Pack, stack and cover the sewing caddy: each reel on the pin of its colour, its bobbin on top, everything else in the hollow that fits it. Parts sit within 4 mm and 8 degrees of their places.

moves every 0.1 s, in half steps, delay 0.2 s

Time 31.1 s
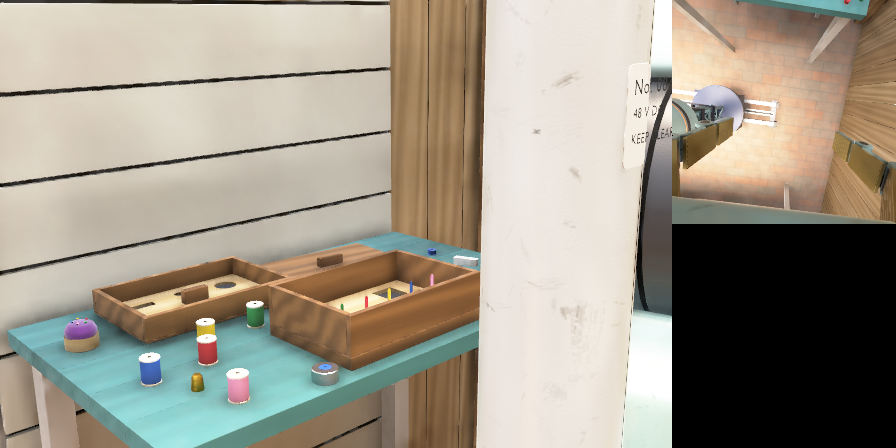C513 R642542487500600500575500566176e593375418

hold
B500498503
B500494511
B500488522
B500481534
B499474544
B498468554
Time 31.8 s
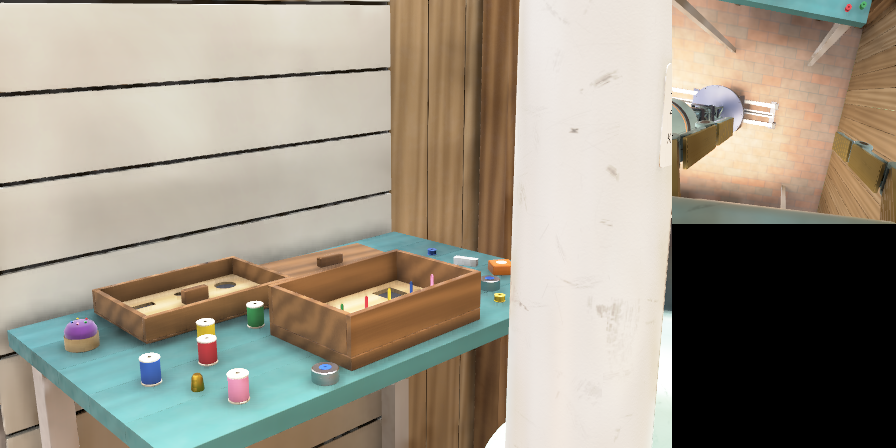C513 R638542494500600500572500570176e593375422

B497463562
B495458570
B492455576
B488452580
B485451582
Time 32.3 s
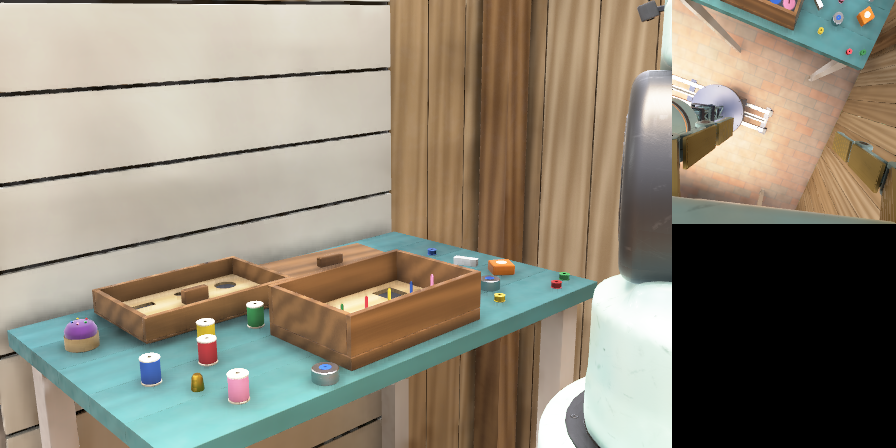C513 R622542518501600500556500583176e592375437

B483451583
B480452584
B478456582
B477460577
B476464571
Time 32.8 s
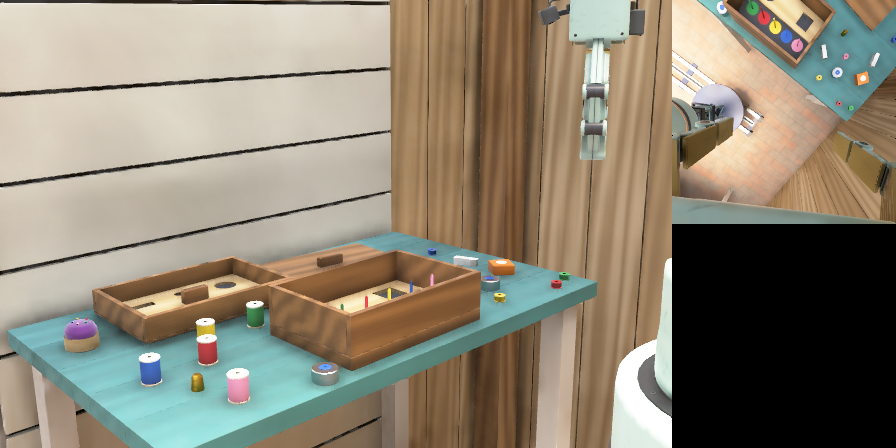C513 R592542545501600499527500596176e589375461

B477469565
B479474557
B482479547
B485484537
B489490526
